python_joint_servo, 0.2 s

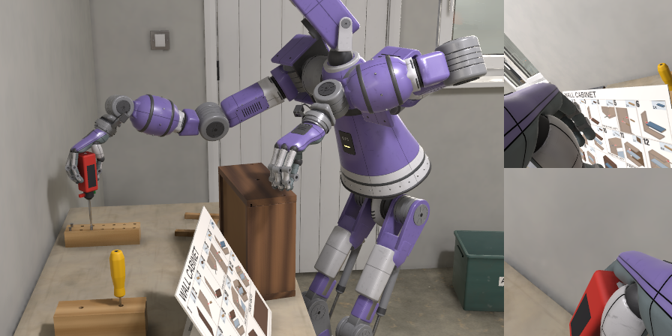R joints 79 24 -8 55 30 -69 12, 712 -327 205, 10 24 -97, 97 -25 4, 33, tips -3 21 121, 21 65 124, 4 74 126, -16 67 122. L joints -5 116 24 125 49 -55 87, 522 319 324, 25 7 -96, -93 -25 -26, 30, tips 15 -24 124, 21 -69 125, 4 -69 125, -13 -69 122. Torso joints 447. Base. Camera 1387 1432 791, -55 -78 -29, -82 58 -1
right.servo_j([1.384, 0.417, -0.144, 0.967, 0.517, -1.208, 0.205])
right.gripper.move(0.033)
right.move_thumb(-0.003, 0.021, 0.121)
right.move_index(0.021, 0.065, 0.124)
right.move_middle(0.004, 0.074, 0.126)
right.move_ring(-0.016, 0.067, 0.122)
left.servo_j([-0.081, 2.032, 0.421, 2.183, 0.851, -0.956, 1.523])
left.gripper.move(0.030)
left.move_thumb(0.015, -0.024, 0.124)
left.move_index(0.021, -0.069, 0.125)
left.move_middle(0.004, -0.069, 0.125)
left.move_ring(-0.013, -0.069, 0.122)
torso.move(0.447)
base.move(0.000, 0.000, 0.000)

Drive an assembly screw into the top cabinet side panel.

right.servo_j([1.386, 0.414, -0.146, 0.952, 0.515, -1.199, 0.201])
right.gripper.move(0.018)
right.move_thumb(0.012, 0.070, 0.102)
right.move_index(0.020, 0.040, 0.113)
right.move_middle(0.004, 0.056, 0.120)
right.move_ring(-0.013, 0.062, 0.121)
left.servo_j([-0.082, 2.034, 0.422, 2.182, 0.852, -0.955, 1.523])
left.move_middle(0.004, -0.070, 0.126)
